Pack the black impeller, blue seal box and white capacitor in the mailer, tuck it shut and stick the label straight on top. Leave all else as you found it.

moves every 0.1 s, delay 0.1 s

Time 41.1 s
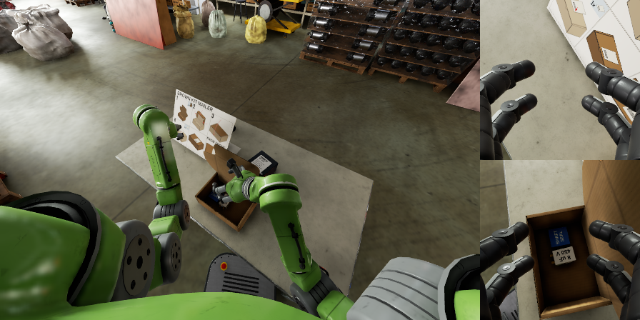C554 R491619316450571550570499571054t518465646i518535646m482535646r482465646e551633242 L424627378478581554593500537046t518531646i518469647m482469647r482531647e448631290

R501478499e500479500 L501478499e500479499
R500479499e500479499 L500478498e500479499
R500478499e500479500 L500477499e500479500
R501477498e500479500 L501477499e500479500
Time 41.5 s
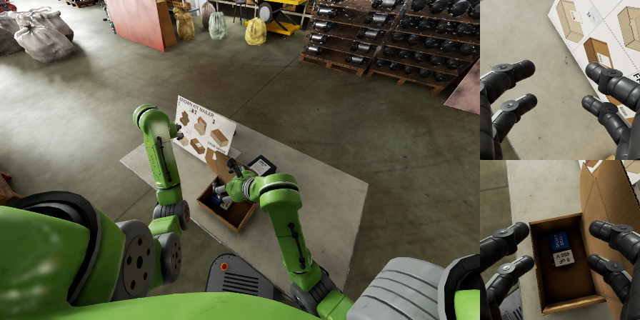C554 R491619316450571550570499571054t518465646i518535646m482535646r482465646e551633242 L424627378478581554593500537046t518531646i518469647m482469647r482531647e448631290

R501478498e500479500 L501478499e500479499
R501479499e500479499 L501479499e500479499
R500479499e500479500 L500478499e500479499
R500481499e501480499 L500480499e500480498
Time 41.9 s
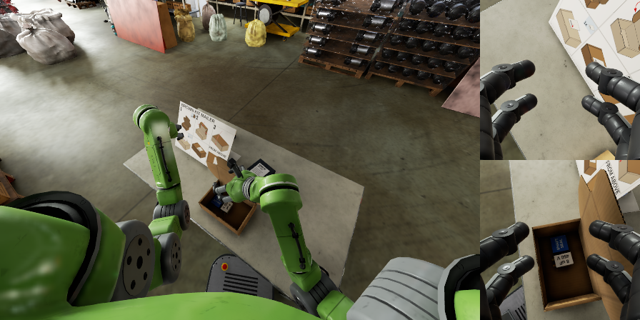C554 R491619316450571550570499571054t518465646i518535646m482535646r482465646e551633242 L424628378478581554593500537046t518531646i518469647m482469647r482531647e448631290

R500485499e502483497 L501485498e501484497
R501492499e502490497 L501492498e501490497
Re501498499 Le500497499
hold
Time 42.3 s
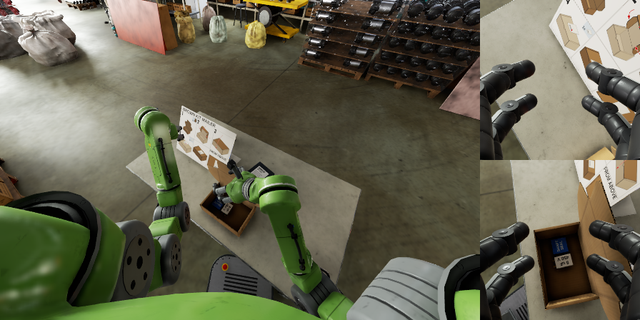C554 R491621316450571550570499571054t518465646i518535646m482535646r482465646e551632241 L424629378478581554593500537046t518531646i518469647m482469647r482531647e448631289

hold
hold
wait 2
L501499499
L501500500
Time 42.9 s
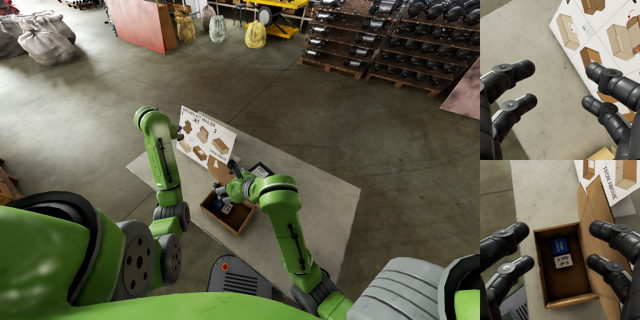C554 R491620316450571550570499571054t518465646i518535646m482535646r482465646e551632241 L424629378478581554593500537046t518531646i518469647m482469647r482531647e448631289

L501502501500500499500
L501503501
L501502501
L501501500
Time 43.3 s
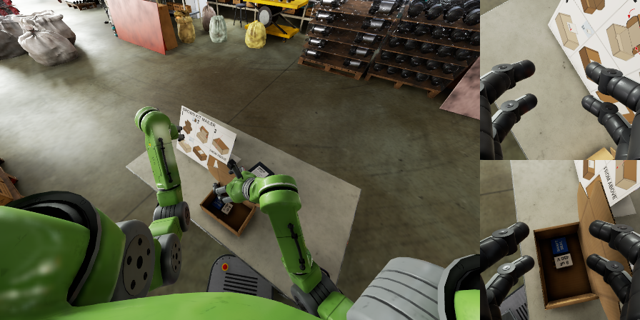C554 R491620316450571550570499571054t518465646i518535646m482535646r482465646e551632241 L424630379479581554593499537046t518531646i518469647m482469647r482531647e448631289

L501500499
hold
L501498498
L500497497
L500496497
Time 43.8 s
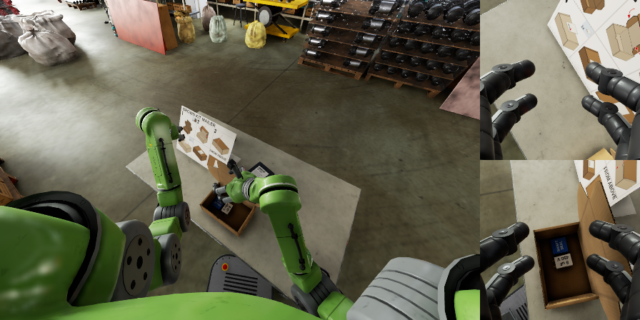C554 R491620316450571550570499571054t518465646i518535646m482535646r482465646e551632241 L424631379479581554593499537046t518531646i518469647m482469647r482531647e448631289

L500496497
L500496497500500501500
hold
hold
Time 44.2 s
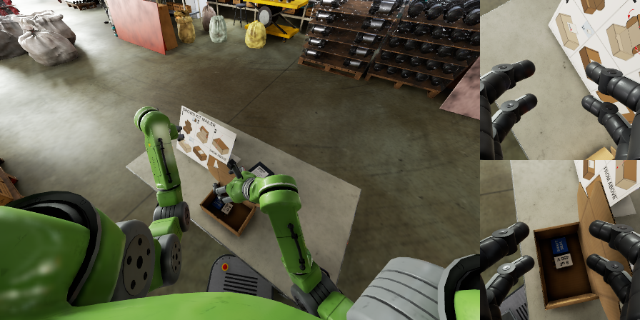C554 R491620316450571550570499571054t518465646i518535646m482535646r482465646e551632241 L424629378478581554593500537046t518531646i518469647m482469647r482531647e448631289

hold
B503503496
B509510486
B518519474
B527528463
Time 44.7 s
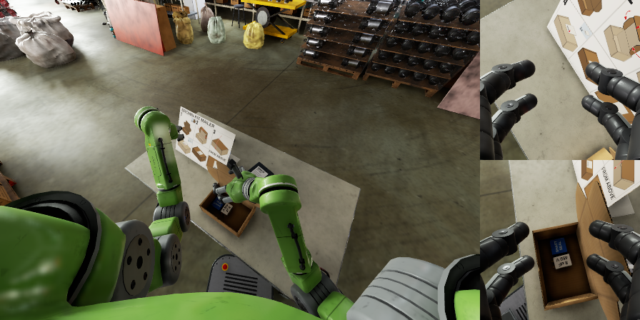C554 R491620317450571550570499571054t518465646i518535646m482535646r482465646e550632242 L423629379478581554593500537046t518531646i518469647m482469647r482531647e447631291

B534535453
B539540445
R498501503 B543543440
B545545438
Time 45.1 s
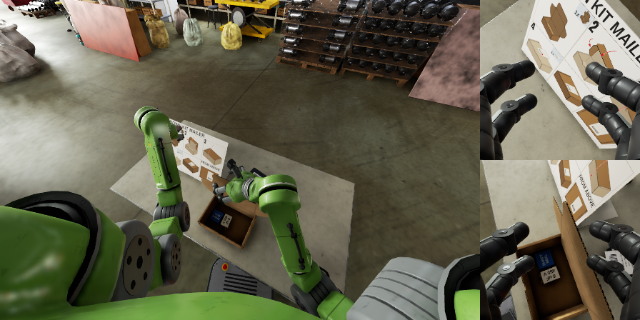C554 R491620317450571550570499571054t518465646i518535646m482535646r482465646e551632242 L424629379478581554593500537046t518531646i518469647m482469647r482531647e448631290

B545544438
B543542441
B538538447
B532533454
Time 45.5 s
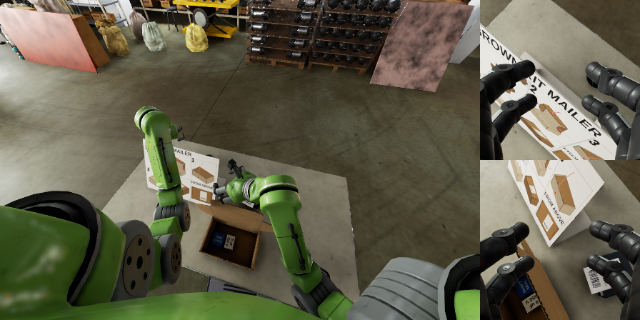C554 R492620316450571550570499571054t518465646i518535646m482535646r482465646e552632240 L424629378478581554593500537046t518531646i518469647m482469647r482531647e449631289

L502497496 B525526464
B517518476
B508509488
hold
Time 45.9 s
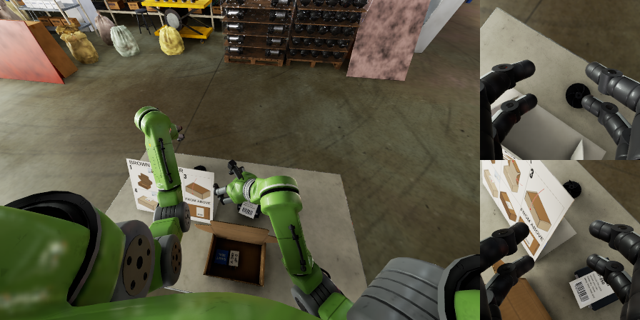C555 R492621315450571549570500571054t518465646i518535646m482535646r482465646e553632238 L425630377478581554593500537046t518531646i518469647m482469647r482531647e450631287

hold
hold
hold
hold
